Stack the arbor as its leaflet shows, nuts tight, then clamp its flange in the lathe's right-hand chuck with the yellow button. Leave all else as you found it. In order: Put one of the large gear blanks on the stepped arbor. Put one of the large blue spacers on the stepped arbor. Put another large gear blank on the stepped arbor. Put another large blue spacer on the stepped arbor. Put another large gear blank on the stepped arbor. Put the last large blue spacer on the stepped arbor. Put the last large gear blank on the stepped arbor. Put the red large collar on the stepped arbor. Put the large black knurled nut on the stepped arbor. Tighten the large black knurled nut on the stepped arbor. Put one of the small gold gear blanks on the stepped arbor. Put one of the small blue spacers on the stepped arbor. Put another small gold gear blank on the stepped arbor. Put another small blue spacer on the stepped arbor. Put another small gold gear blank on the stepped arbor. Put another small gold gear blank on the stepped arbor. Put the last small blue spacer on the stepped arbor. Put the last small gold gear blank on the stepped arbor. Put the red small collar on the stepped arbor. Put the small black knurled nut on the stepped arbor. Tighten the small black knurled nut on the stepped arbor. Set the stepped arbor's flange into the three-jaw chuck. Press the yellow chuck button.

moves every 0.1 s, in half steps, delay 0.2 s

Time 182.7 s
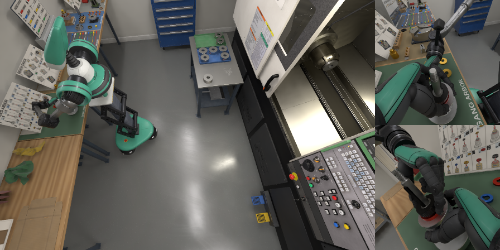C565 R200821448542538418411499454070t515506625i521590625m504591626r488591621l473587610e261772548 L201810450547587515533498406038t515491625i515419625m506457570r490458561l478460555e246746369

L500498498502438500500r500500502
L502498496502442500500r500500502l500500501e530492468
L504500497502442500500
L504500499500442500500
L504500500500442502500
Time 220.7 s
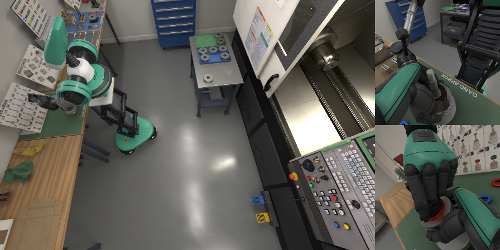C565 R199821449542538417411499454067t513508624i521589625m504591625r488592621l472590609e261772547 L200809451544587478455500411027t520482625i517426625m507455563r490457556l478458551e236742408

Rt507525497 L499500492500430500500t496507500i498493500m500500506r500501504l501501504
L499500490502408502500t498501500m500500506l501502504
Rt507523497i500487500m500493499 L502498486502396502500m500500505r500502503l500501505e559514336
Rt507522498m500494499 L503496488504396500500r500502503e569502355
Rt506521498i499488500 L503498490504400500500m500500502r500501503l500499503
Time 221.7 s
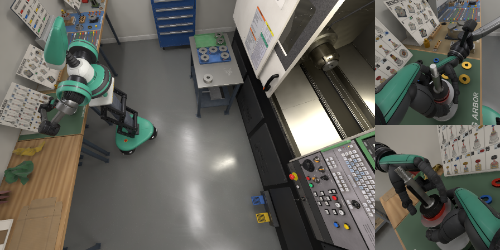C565 R199821449542538417411499454067t515508624i520589625m504591625r487592622l472590609e261772548 L199809450532588536575500433042t515492625i515415625m507456574r490461565l479461559e255742355

Rt506523497i500487500m500493499 L504498499502446500500
Rt506525497i500486501r501494500 L502498498502450502500
Rt506526496i500486500r501493500 L500498498500466502500
Rt506525497
L500500500
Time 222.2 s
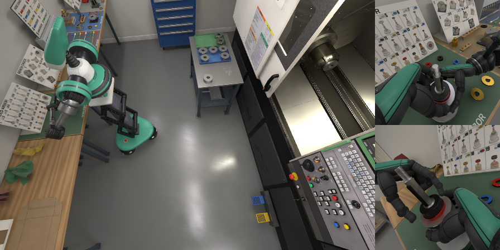C565 R199821449542538417411499454067t515508624i520589625m504590625r487592621l472590609e261772547 L199809450513587548596501471042t515492625i515415625m507456574r490460566l479461560e264748351

Rt503520498i499488500m500494500
Rt502518498i499491500m500495500r500494501
Rt502517498
Rt502517499i500491501 L502498498
hold
Rt502517499r501495500
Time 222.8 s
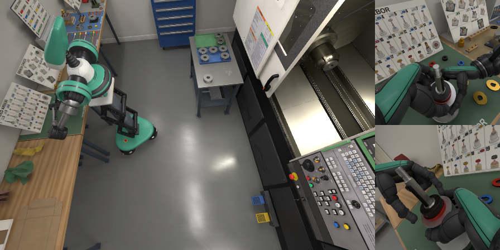C565 R199820448542537417411499454066t517508624i520589625m504590625r487592622l472590609e261772547 L199809450508587549598501481042t515492625i515415625m507456574r490460566l479461560e265750351

Rt501519498i500489500 L502498500
Rt501523498i500487500m500494500
Rt501524497r500494500
L500500504t500496500i500506500
Rt501523498i500488500m501494500 L497500510502500498500t500490500i500511500
L497500512502500496500t500489500i500512500
Rt501521498i500489500r501494500 Lt500490500i500502500
Lt500500499i500503500
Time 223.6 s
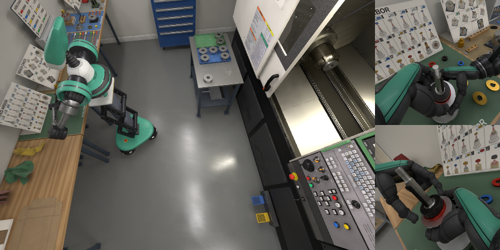C565 R199820448542537417411499455066t516509624i520589625m504590625r487592622l472590609e261772548 L199809450508587549598501481036t515489625i515419625m507456574r490460566l479461560e265750351

Rt500520498i500490500m500495500 Lt501487498i502516497m500500498r500500498l500500498
Rt500519499l501499500 Lt503475494i504530492m500500497r500500497
Lt503468491i504534489l500500497
Lm500500497r500500497
Lt503465490i504536488m500500497r500500497l501499498
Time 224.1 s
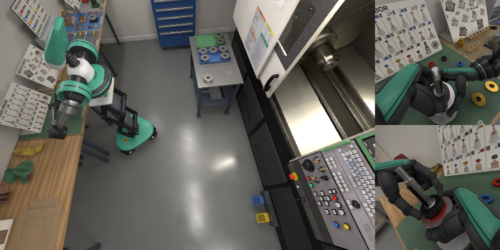C565 R199820448542537417411499454066t516509624i521588625m504590625r487592621l472590609e261772548 L198809451509586550598500481029t515483624i515423625m507456573r490460565l479461559e264750352

Rt500522497i500489500m500494499l500498501 Lm500500497l501499498
Rt500524497i500487500 L500500500498504500500t504466490m500500497r500500497l501499498
L500502502498510500500t504468491i506534490m500500497l500500498
Rt499523497l501500500 L500502502498518500500t503470492i506532491m500500497r500499497l500500498
Rt499522497i499488500m500494500 L502502502500526500500t502471493i505529492m500500497l500500498
